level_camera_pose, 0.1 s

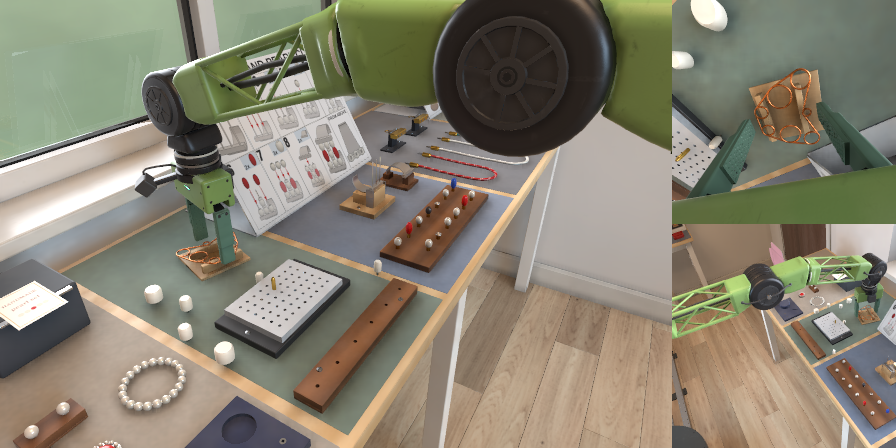R -211 414 648, 0 100 0, -65 0 76, 83. Camera 446, -1 50 86, 100 2 0
R447603412500600500435500576083

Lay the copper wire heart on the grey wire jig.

R447605412500600500435500576083
